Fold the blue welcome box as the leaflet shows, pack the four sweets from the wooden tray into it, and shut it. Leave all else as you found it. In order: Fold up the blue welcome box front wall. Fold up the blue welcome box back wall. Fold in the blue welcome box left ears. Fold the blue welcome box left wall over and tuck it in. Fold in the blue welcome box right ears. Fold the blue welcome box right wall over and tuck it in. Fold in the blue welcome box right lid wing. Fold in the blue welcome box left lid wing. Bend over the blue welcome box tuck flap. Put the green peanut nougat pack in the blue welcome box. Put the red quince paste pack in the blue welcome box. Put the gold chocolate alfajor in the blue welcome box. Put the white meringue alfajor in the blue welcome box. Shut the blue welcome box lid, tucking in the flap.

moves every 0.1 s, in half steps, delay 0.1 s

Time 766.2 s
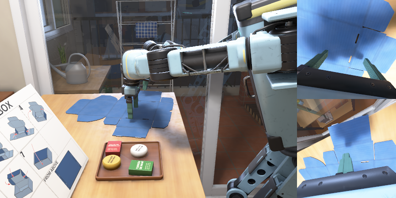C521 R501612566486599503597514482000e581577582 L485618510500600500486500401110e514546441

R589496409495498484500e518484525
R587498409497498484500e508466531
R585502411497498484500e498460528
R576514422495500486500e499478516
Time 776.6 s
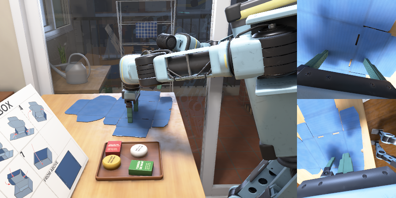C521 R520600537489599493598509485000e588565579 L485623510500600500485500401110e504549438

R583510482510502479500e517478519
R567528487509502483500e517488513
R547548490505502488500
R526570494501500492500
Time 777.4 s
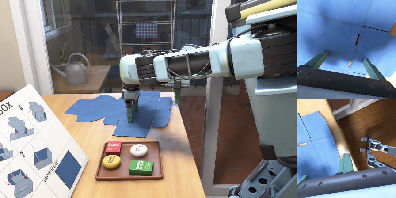C521 R536619533503600500599497484000e595569580 L485623510500600500485500401110e504549438

R496532502
R498518502
R498508502
hold
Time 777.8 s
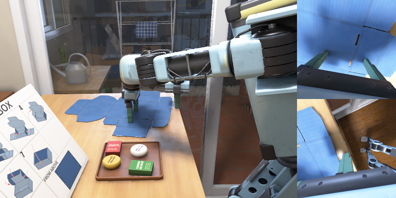C521 R536623533502600500599497484000e596570580 L485623510500600500485500401110e504549438

hold
R484502505
R472502506
R470500506
R476500506
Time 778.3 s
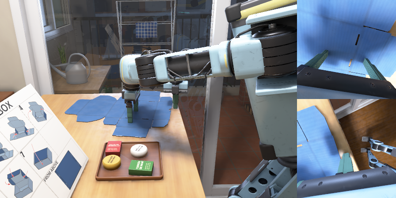C521 R533623534503600500599497484000e593570578 L485623510500600500485500401110e504549438

R484498503
R486492503
R486484503
R486480503500500504500
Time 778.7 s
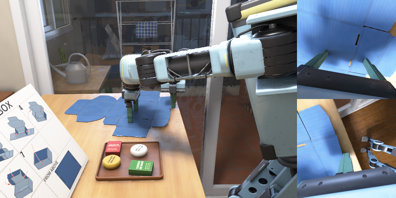C521 R532622534504600500599496484000e592570578 L485623510499600500485500401110e504549438

R486478503500500506500
R486480503501500508500
R484480503
R488480503500500506500
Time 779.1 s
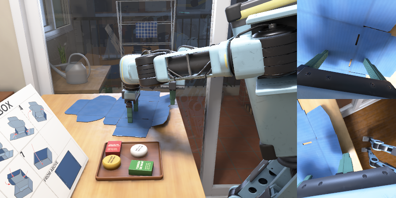C521 R530618534501600500599499484000e591568579 L485623510499600500485500401110e504549438

R506488500501502510500
R526504496501502512500
R524530496501500510500
R508548499501500508500
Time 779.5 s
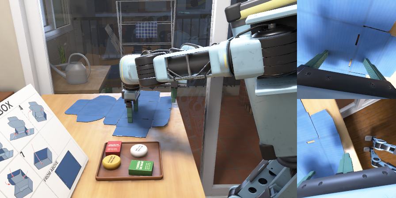C521 R534617534494600501598506484000e597569581 L485623510500600500485500401110e504549438

R486536505501500508500
R473512508501500508500
R474492506501500508500
R480482504500500506500
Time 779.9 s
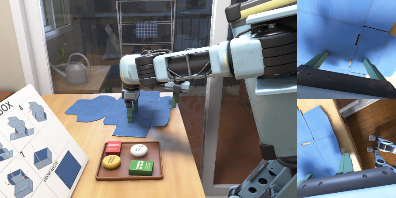C521 R532622534489599502598511484000e598570580 L485623510499600500485500401110e504549438

R478474504498500506500
R474472506496500506500
R470472506497500508500
R466472507497500508500
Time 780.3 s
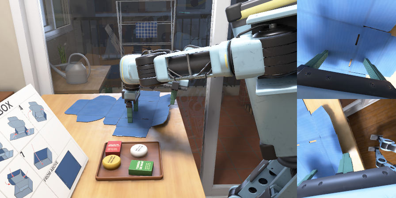C521 R529617535486599501598514484000e597568581 L485623510499600500485500401110e504549438

R462472505492500507500
R458476507490500505500
R452480508490498507500
R449488510492498507500
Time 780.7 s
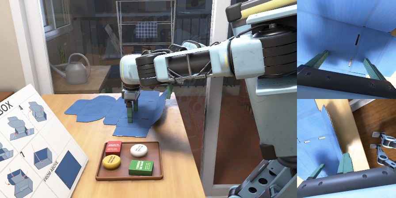C521 R523610535482598495597517484000e594566581 L484623510499600500485500401110e505549438

R445494510490498507500 L504532498
R443500510489498509500
R447510510489498511500
R449520512489498511500
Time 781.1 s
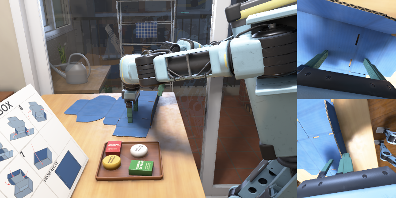C521 R512608537477596487597521485000e591566580 L484623510499600500485500401110e504549438

R455530510491498511500
R463534509493498511500
R472538506493498511500
R480538506493498509500
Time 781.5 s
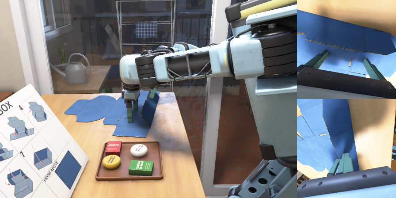C521 R504613538469593480595528485000e591569578 L484623510499600500485500401110e504549438

R488536503
R490540503498500500500
R490546503
R492548505
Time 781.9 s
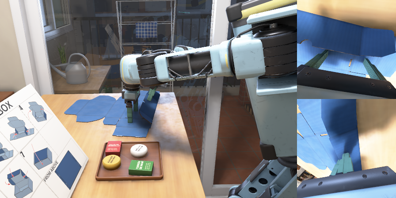C521 R502616539464591477593533485000e593571578 L484623510499600500485500401110e505549439

R494548504
hold
R496544502
hold
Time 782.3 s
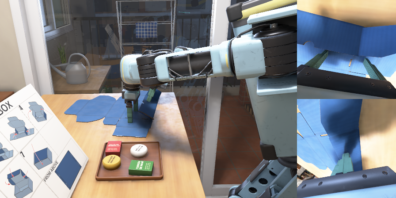C521 R501617539463590477593534485000e593571578 L484623510499600500485500401110e505549439

hold
hold
hold
hold
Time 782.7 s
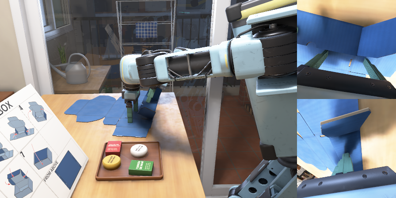C521 R501618539463590478593534485000e592572577 L484623510499600500485500401110e505549438

hold
hold
hold
hold
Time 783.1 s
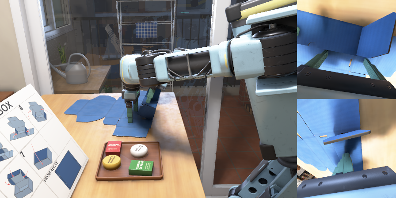C521 R500618539463590478593534485000e592572577 L484623510499600500485500401110e505549438

R496504504503506486540
R487478511504512478540
R472448522506518475540
R462432533508522473534
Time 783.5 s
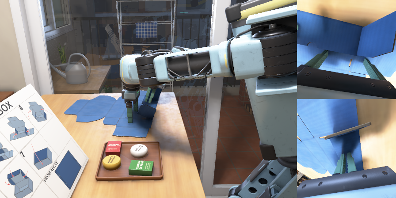C521 R499615540471594482595525480023e585568576 L484623510499600500485500401110e504549438

R462444549508526471500
R461464563506532475500
R464486559501542484500e459468487
R466504549494552494500
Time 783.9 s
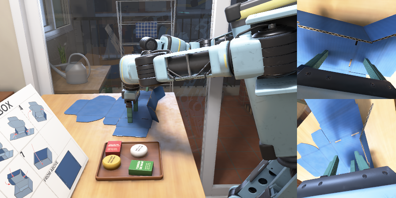C521 R491603551486599491591509460050e572559572 L484623510499600500485500401110e504549438

R463516547490564501500
R459522545488574503500
R457524543488576503500
R457524543488576503500
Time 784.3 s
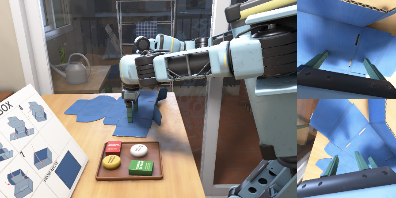C521 R483606561482598491560504420050e568560569 L484623510499600500485500401110e504549438

R459524543486576503500
R461524541486574503500
R465528537490566501500
R470532530492554501500
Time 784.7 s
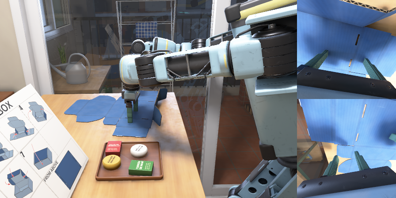C521 R475611570476597493509495400050e563560563 L484623510499600500485500401110e504549438

R479544520494534500500
R489552511498518500500
R494546506
R496534504
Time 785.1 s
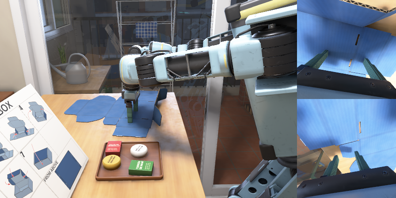C521 R472619573475597496485492401050e559561559 L484623510499600500485500401110e504549438

R498518500
R498508500
hold
hold
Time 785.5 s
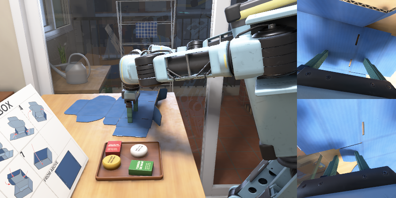C521 R472622574475597496485492401050e559562558 L484623510499600500485500401110e504549438

R496508500
R496510500
hold
R498510502
